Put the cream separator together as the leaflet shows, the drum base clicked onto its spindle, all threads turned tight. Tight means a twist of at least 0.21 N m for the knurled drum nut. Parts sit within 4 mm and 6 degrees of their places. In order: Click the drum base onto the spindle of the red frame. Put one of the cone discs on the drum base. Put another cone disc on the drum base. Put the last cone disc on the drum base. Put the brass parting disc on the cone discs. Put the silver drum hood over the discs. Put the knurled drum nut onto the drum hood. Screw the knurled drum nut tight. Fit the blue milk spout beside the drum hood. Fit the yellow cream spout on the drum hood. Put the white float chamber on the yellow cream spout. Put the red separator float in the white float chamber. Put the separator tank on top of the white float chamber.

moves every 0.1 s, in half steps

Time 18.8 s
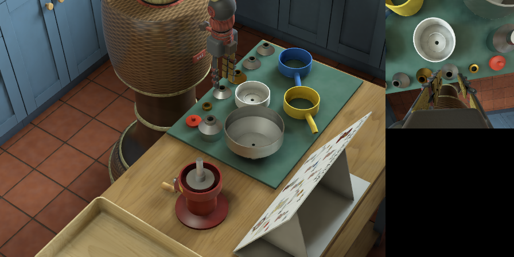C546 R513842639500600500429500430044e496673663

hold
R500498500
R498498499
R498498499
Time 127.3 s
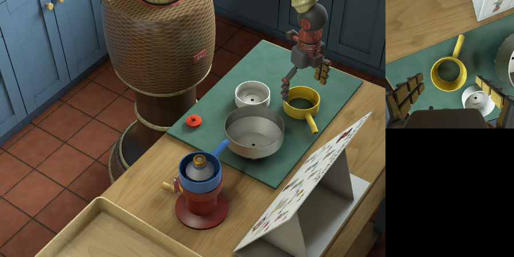C546 R575840618499600500417499445132e526688659

R504514506501506498500
R499502502
hold
hold
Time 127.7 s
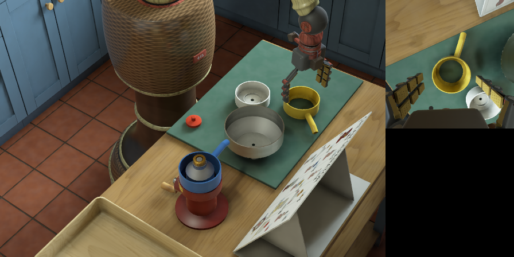C546 R575843619499600501415500447132e527689658

hold
hold
hold
R497496497
hold
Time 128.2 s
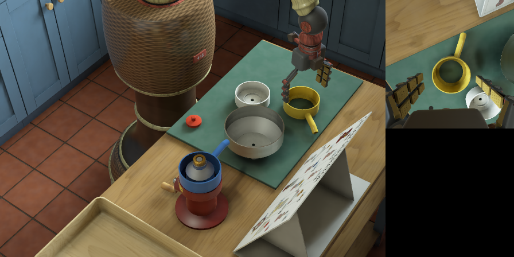C546 R576843619499600501415500447132e527689658

hold
hold
R494508500498500499500
R492522499
R492538499
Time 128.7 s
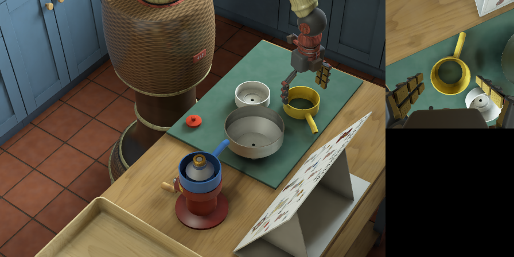C546 R575845619499600500415499447132e527691658

R494544498
R494540498
R496528499499500497475
R497512501
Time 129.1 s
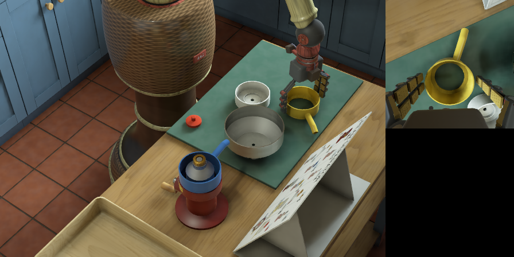C546 R575854618500600500415500447132e530696655

R497504503
hold
R498498499
hold
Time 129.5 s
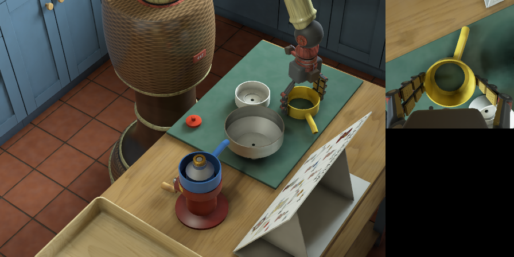C546 R574855619500600499415500447118e530697655

hold
hold
hold
R496478499500504500495
